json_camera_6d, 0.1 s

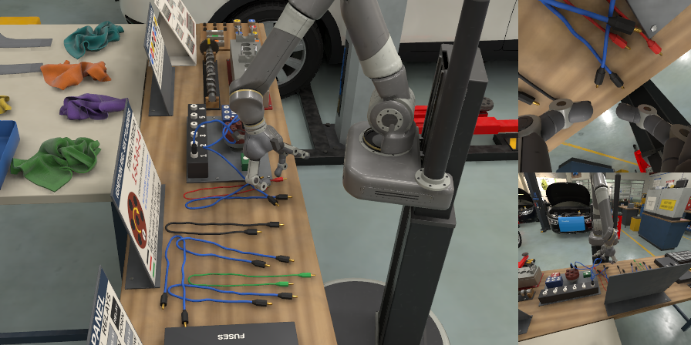R 40 21 1795, 27 79 54, 64 -57 52, 28, tips 0 -27 158, 30 125 157, 0 25 160, -30 123 159. Base. Camera 1171, 3 -80 -60
{"arm": {"position": [0.040, 0.021, 1.795], "rotation": [-0.720, -0.211, 0.661, 0.640, -0.569, 0.516], "gripper": 0.028, "thumb": [0.000, -0.027, 0.158], "index": [0.030, 0.125, 0.157], "middle": [0.000, 0.025, 0.160], "ring": [-0.030, 0.123, 0.159]}, "base": [0.000, 0.000, 0.000]}

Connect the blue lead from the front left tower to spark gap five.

{"arm": {"position": [0.040, 0.022, 1.797], "rotation": [-0.715, -0.198, 0.670, 0.642, -0.565, 0.518], "gripper": 0.028, "thumb": [0.000, -0.027, 0.158], "index": [0.030, 0.125, 0.157], "middle": [0.000, 0.025, 0.160], "ring": [-0.030, 0.125, 0.157]}, "base": [0.000, 0.000, 0.000]}
